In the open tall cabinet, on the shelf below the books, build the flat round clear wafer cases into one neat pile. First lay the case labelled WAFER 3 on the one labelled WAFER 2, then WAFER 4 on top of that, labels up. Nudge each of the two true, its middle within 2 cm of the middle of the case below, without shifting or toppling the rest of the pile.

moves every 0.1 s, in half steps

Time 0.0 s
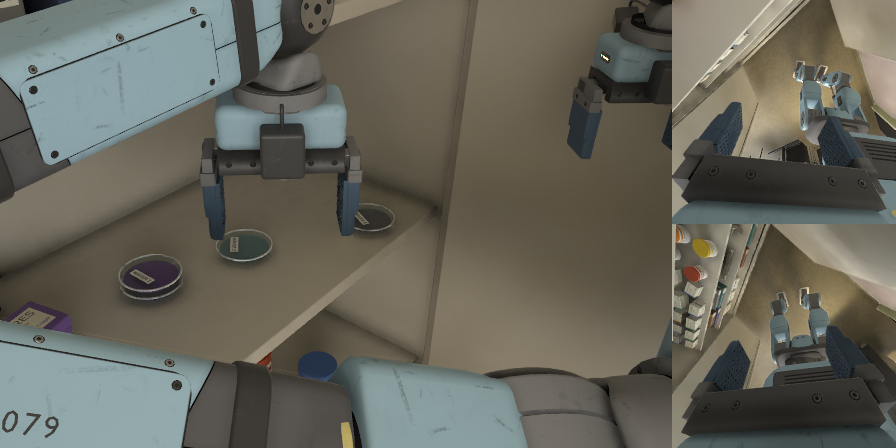C532 R579575406500600500599500510094e666490375 L492576368500600500599500510094e431543289

hold
hold
L498504498
L494510499
L487520496502500498500
L481530495504500497500e481566493
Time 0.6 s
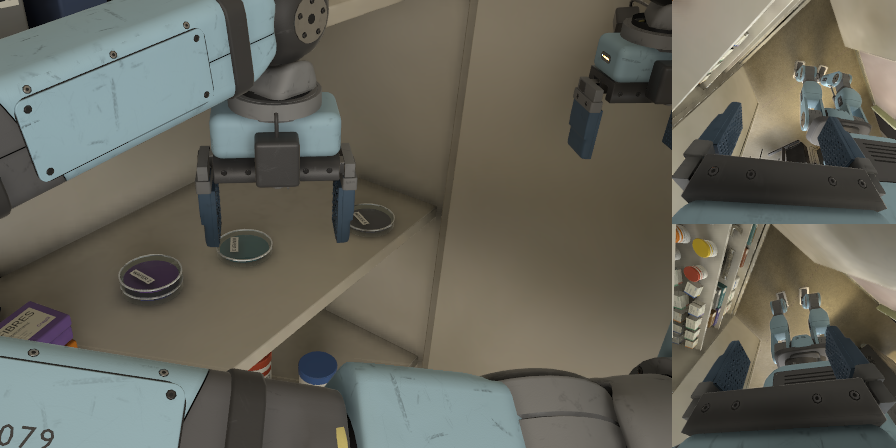C532 R579575406500600500599500510094e666490375 L491579367501600500599499510094e430549289

L477536496505500495500e490552477
L475544496505502495500e506508450
L471554495505502495500e518478430
L463570498507502493500e526470429
L454590506510502490500
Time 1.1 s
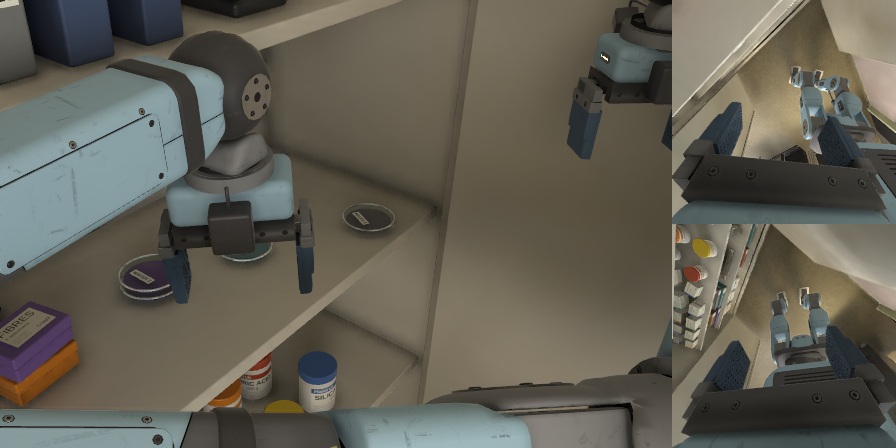C532 R579575406500600500599500510094e666490376 L483593367507600506599493509094e432551276

L449602521514502485500
L452602537515502483500
L463596559516500485500
L480584583516500485500
L493568601514502485500
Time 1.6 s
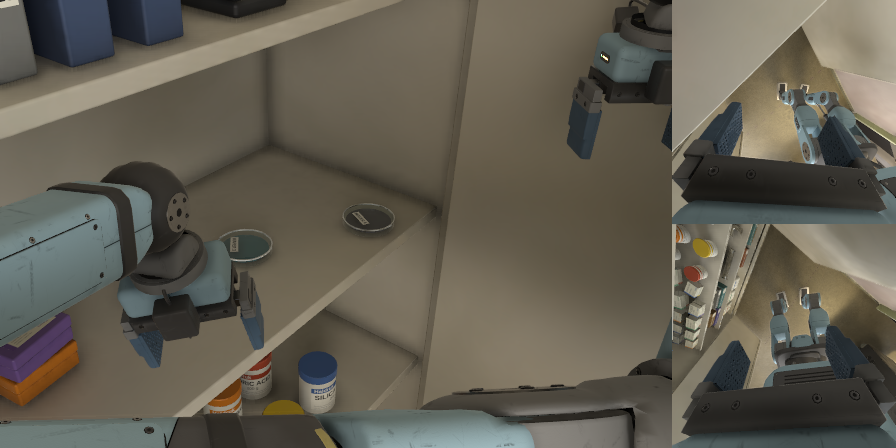C532 R579575406500600500599500510094e666490375 L472620379521596520597477505094e430555277

L503552611510502486500
L508538618508500488500
L511528622507498491500
L511520622503498493500
L511514622501500494500
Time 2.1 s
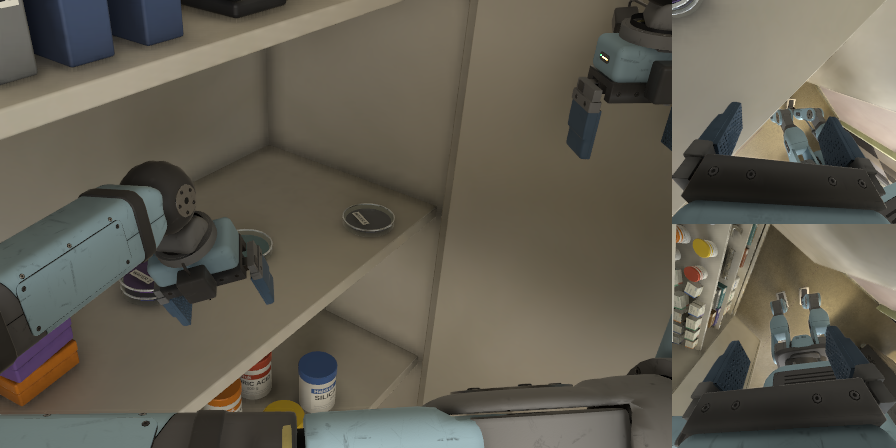C532 R579575406500600500599500510094e666490375 L473630411531592526595468503094e424585305

L507512623498498498500e523598624
L503512623492498503500e535582630
L501510622486498513500e546564640
L496510618481496521500e557546644
L497512610478496528500e563522639
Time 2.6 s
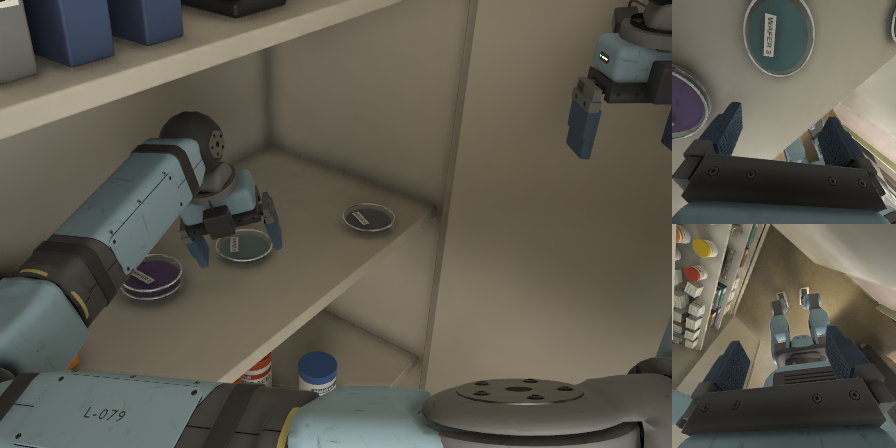C532 R579575406500600500599500510094e666490375 L472633444524596517597475507094e434605342

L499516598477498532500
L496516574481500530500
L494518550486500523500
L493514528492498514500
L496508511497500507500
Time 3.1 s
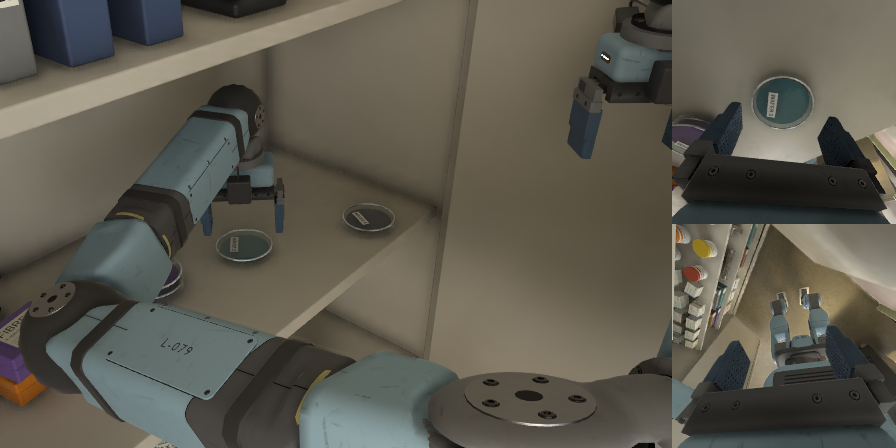C532 R579575406500600500599500510094e666490375 L471638462501600501600499509094e447606365

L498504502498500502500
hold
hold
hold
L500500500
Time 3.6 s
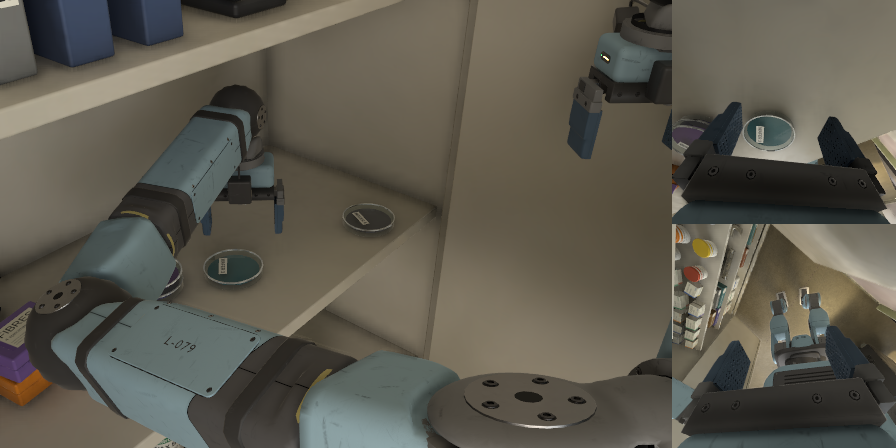C532 R579575406500600500599500510094e666490375 L471638463500600500600500509094e447606366

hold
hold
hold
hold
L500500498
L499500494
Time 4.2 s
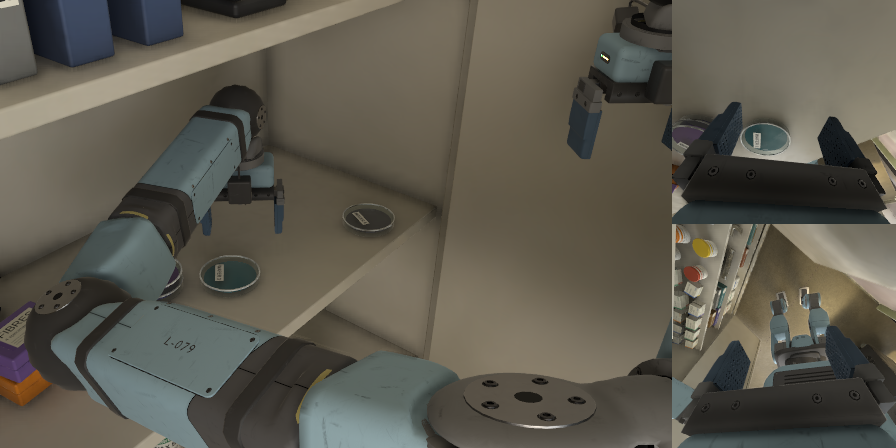C532 R579575406500600500599500510094e666490375 L471638463500600500600500509094e447606366

L497500484
L496500474500502500500
L493500459500508500500
L491502447500516500500
L492506453500524500500
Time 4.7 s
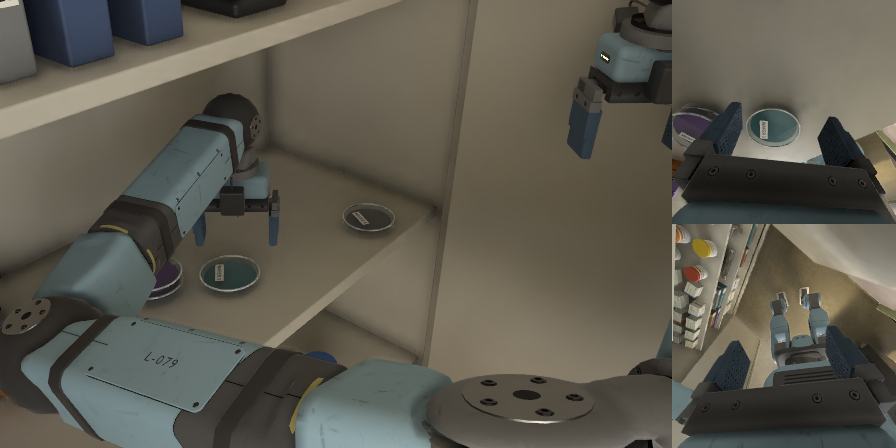C532 R579575406500600500599500510094e666490375 L469638454500600500600500503094e442606358

L494506466500528500500
L496510478498530500500
L498516488498532500500
L499522496500528500500
L500526498500522500500
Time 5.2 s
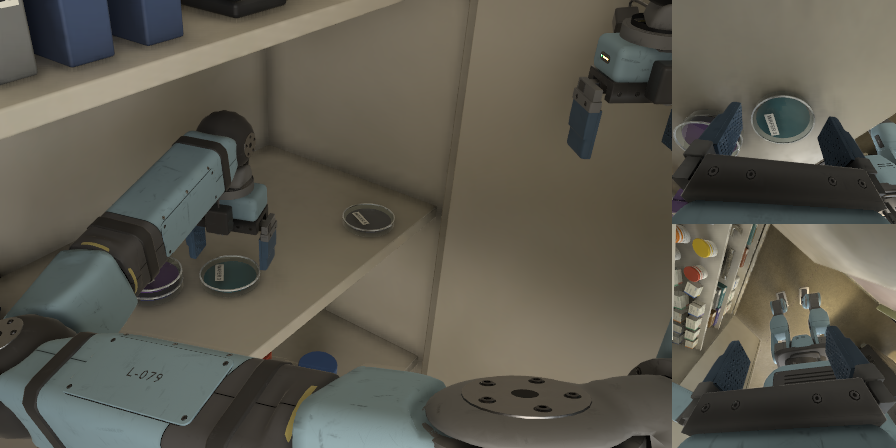C532 R579575406500600500599500510094e666490375 L468642448500600500597500475094e439606353

L500528498500516500500e500500498
L500528500500508500500
L500518500500504500500
L500510500
hold
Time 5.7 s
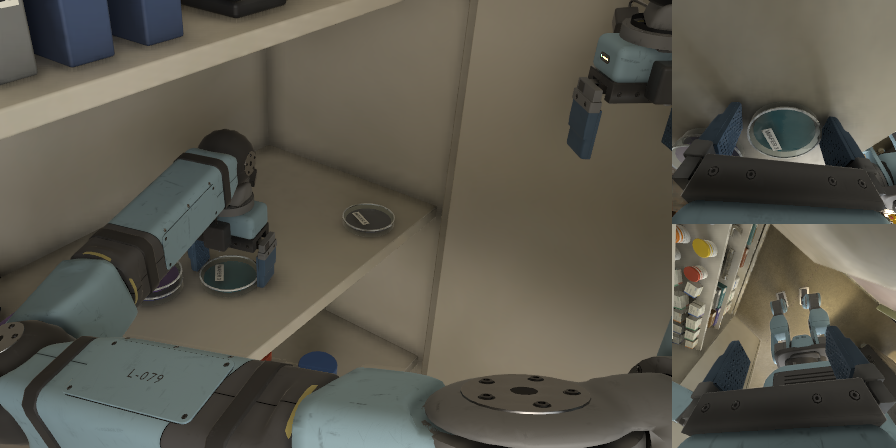C532 R579575406500600500599500510094e666490376 L468648448500600500594500467094e439607352

hold
L502500500500500500485
hold
L500500500
hold
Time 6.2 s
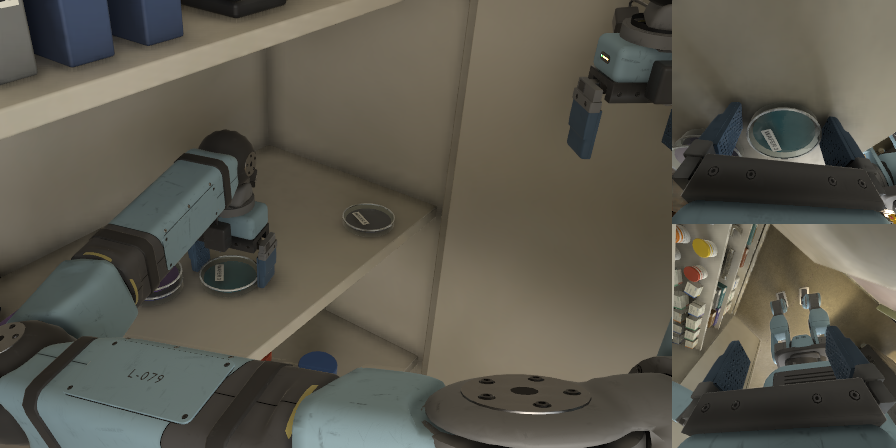C532 R579575406500600500599500510094e666490376 L468648448500600500594500467094e439607352

hold
hold
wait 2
L500498500
L500492500
L498482500
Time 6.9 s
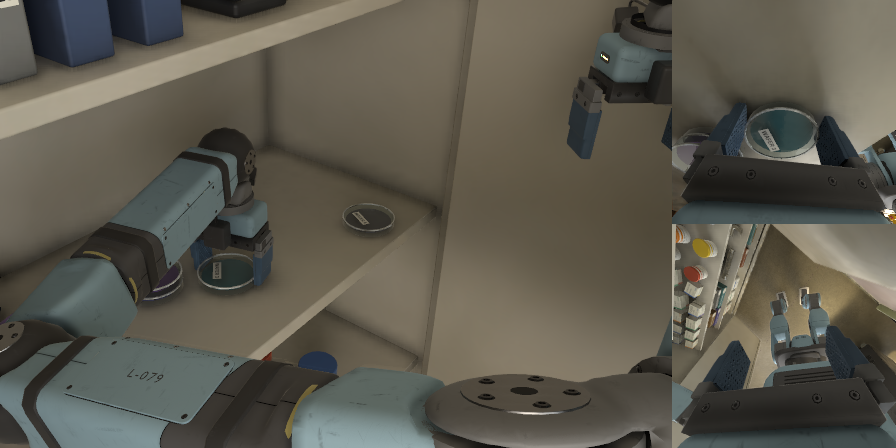C532 R579575406500600500599500510094e666490376 L468647448500600500594500467084e439607352

L493470497
L478454492
L459444487
L433452479500498500500
L416470474
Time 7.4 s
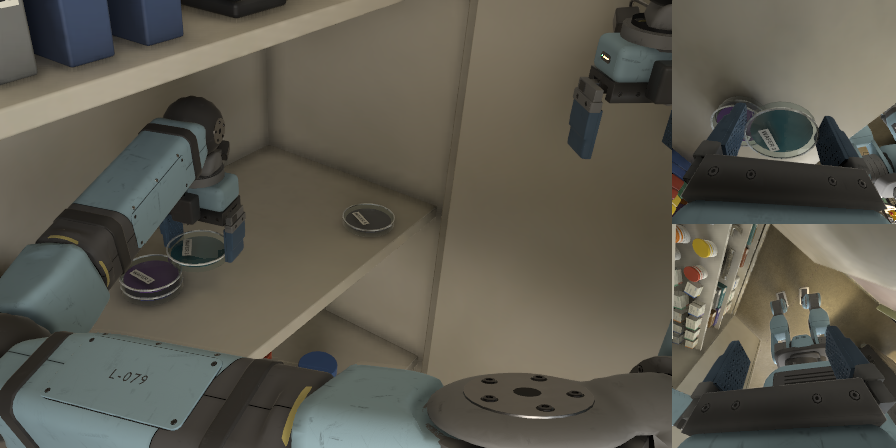C532 R579575406500600500599500510094e666490376 L457635444500600500595500467084e436602348

L416492474
L425508476
L446516483
L468518491
L485514496
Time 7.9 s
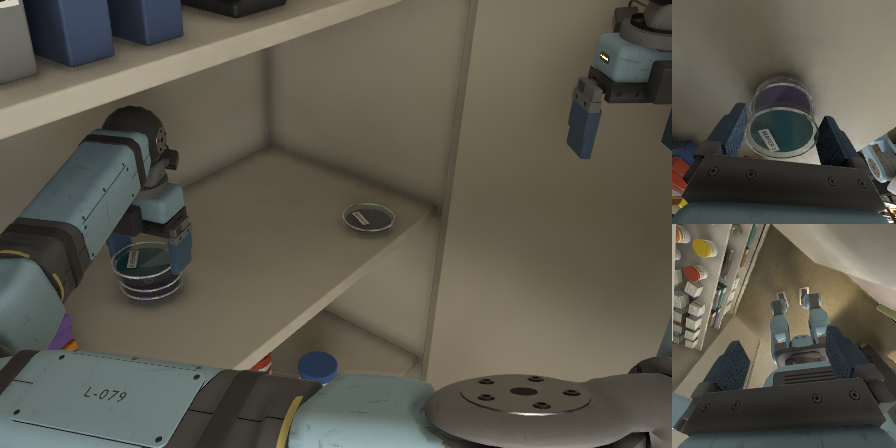C532 R579575406500600500599500510094e666490376 L442637439500600500595500467084e432600340

L494506499
L498502500
hold
L502500500
hold
hold
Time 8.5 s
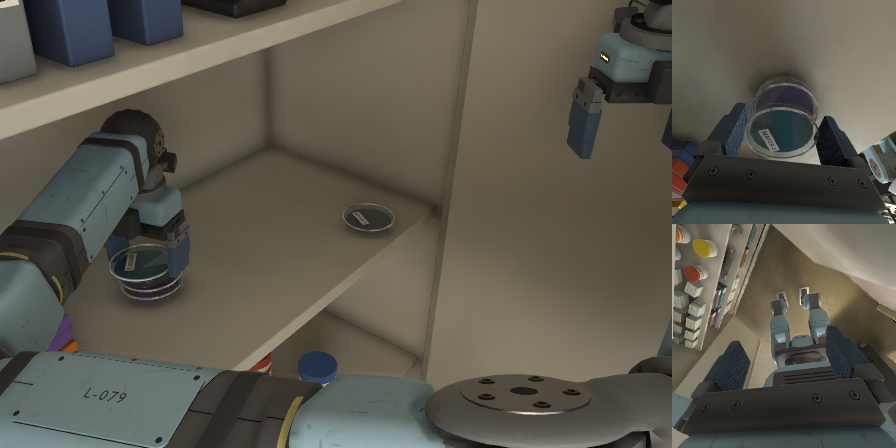C532 R579575406500600500599500510094e666490376 L441638439500600500595500467084e432600339

hold
L501502508
L504506513
L505508515
L502508512
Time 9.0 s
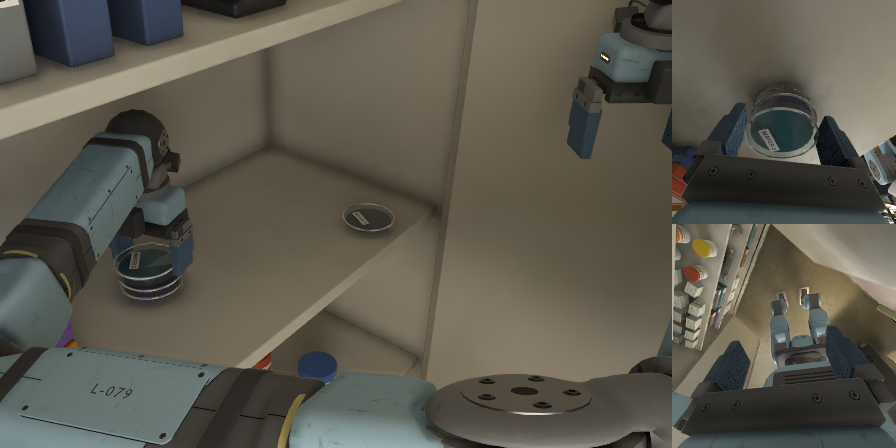C532 R579575406500600500599500510094e666490376 L442639441500600500595500467084e433601342

L503510506
L502510502
L500506500
L500504500500500500510
hold
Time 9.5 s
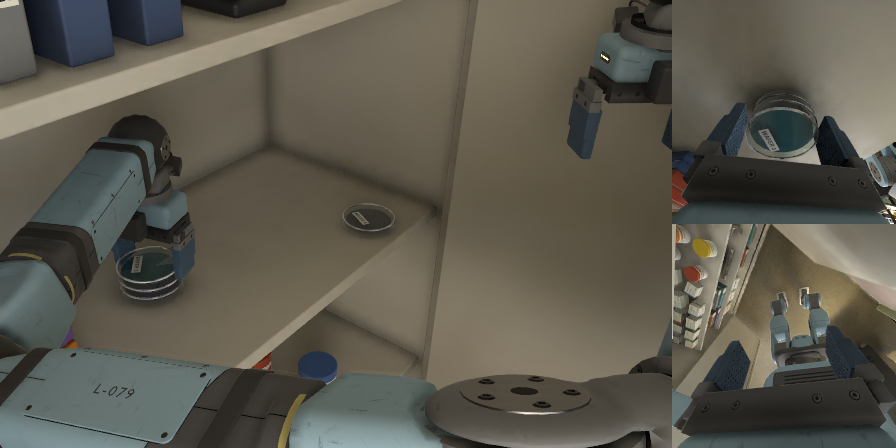C532 R579575406500600500599500510094e666490376 L442641442500600500595500467089e433602342

hold
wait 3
L500498500
L500494500
L502484502e498490502
L507474503e499486506
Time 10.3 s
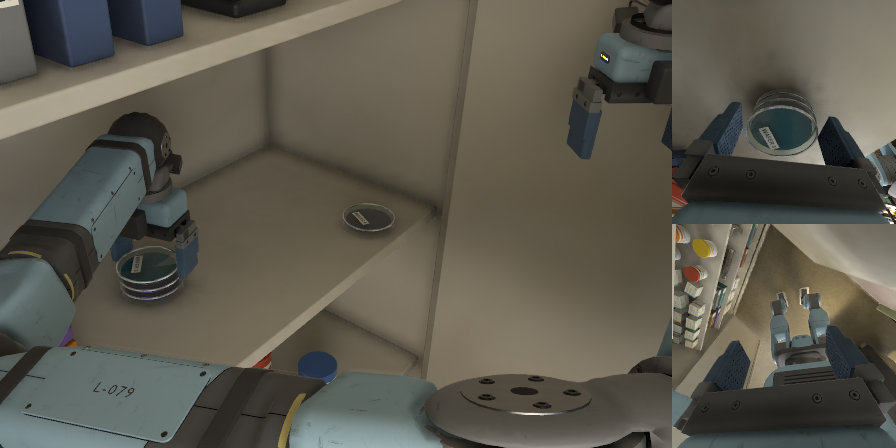C532 R579575406500600500599500510094e666490376 L442640442500600500595500467094e433601343

L527466514
L549466526
L567476537
L583484547
L590492549
